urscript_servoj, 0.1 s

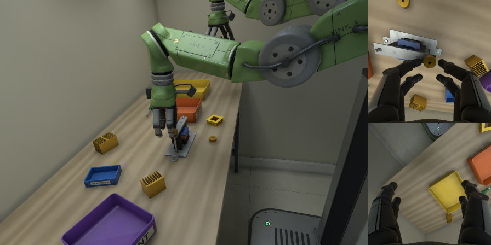R joints 36 -19 87 49 108 162 15, 408 -431 229, 0 0 -100, 55 84 0, 126, tips 18 -74 147, 18 74 147, -18 74 147, -18 -74 147. L joints -15 -23 73 51 39 -120 -21, 476 98 95, 7 2 -100, -23 97 0, 32, tips 18 24 147, 18 -24 147, -18 -23 146, -18 23 146. Torso joints 775. Base. Camera 212 621 435, 32 -81 -49, -95 -31 -11
servoj([0.6198, -0.3367, 1.5234, 0.8633, 1.8787, 2.8274, 0.2649]) # right
rq_move(0) # right
set_thumb([0.018, -0.074, 0.147]) # right
set_index([0.018, 0.074, 0.147]) # right
set_middle([-0.018, 0.074, 0.147]) # right
set_ring([-0.018, -0.074, 0.147]) # right
servoj([-0.2674, -0.4098, 1.2800, 0.8849, 0.6747, -2.0880, -0.3702]) # left
rq_move(190) # left
set_thumb([0.018, 0.024, 0.147]) # left
set_index([0.018, -0.024, 0.147]) # left
set_middle([-0.018, -0.023, 0.146]) # left
set_ring([-0.018, 0.023, 0.146]) # left
set_torso([0.775])
set_base([0.000, 0.000, 0.0000])

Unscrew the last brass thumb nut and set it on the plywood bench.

servoj([-0.2670, -0.3881, 1.2227, 0.9409, 0.7188, -2.1076, -0.8557]) # left
set_thumb([0.018, 0.025, 0.147]) # left
set_index([0.018, -0.025, 0.146]) # left
